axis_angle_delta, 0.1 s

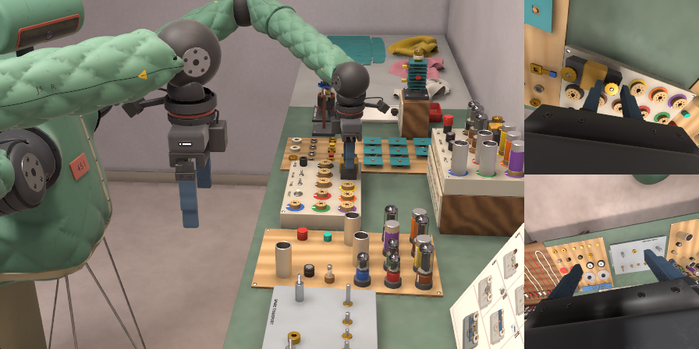R 508 -539 347, 0 0 -100, 0 100 0, 110. L 754 192 82, 0 1 -100, 7 -100 -1, 33. Base. Camera 676 -1408 793, -8 90 -42, 100 7 -3

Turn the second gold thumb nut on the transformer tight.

right position: 0.0 0.0 0.0; rotation: 0.95 -0.30 -0.07 0.1
left position: 0.0 0.0 0.0; rotation: -0.01 -0.01 1.00 27.5
base: 0.0 0.0 0.0
